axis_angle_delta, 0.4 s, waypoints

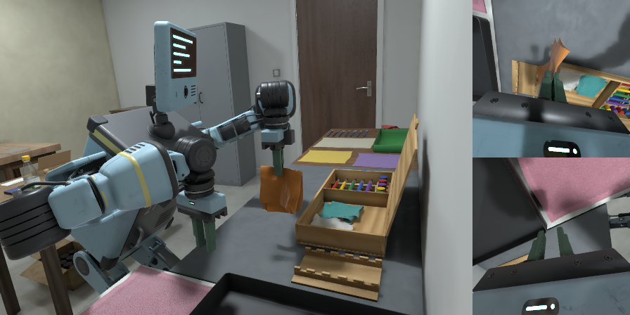R 438 -252 135, 0 0 -100, -97 25 0, 24. L 521 18 226, 0 -1 -100, 1 100 -1, 2. Base. Camera 821 -790 495, -45 86 -25, 89 45 -9

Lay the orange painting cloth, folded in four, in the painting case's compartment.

right position: 0.0 0.0 0.0
left position: 10.8 5.6 -1.6; rotation: -0.98 -0.11 -0.14 3.4; gripper: 0.0
base: 0.0 0.0 0.0
